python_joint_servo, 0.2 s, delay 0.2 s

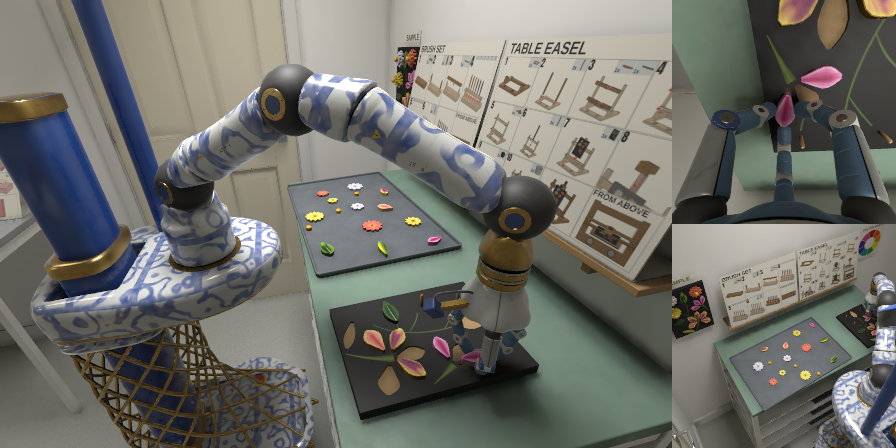R joints 38 54 -4 62 3 64 -100, 519 -389 44, 0 0 -100, 53 85 -1, 24, tips 0 -19 147, 18 11 146, -18 11 146. Torso joints 528. Base. Camera 260 -673 470, 14 86 -49, 98 -20 -6
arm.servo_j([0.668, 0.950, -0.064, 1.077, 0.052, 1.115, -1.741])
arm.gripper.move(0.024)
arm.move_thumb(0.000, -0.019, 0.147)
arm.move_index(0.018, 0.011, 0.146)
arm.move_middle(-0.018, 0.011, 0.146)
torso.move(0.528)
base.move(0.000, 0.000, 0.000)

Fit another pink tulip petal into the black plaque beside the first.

arm.servo_j([0.668, 0.956, -0.063, 1.088, 0.052, 1.097, -1.741])
arm.gripper.move(0.010)
arm.move_thumb(0.000, -0.016, 0.146)
arm.move_index(0.015, 0.009, 0.145)
arm.move_middle(-0.015, 0.009, 0.145)
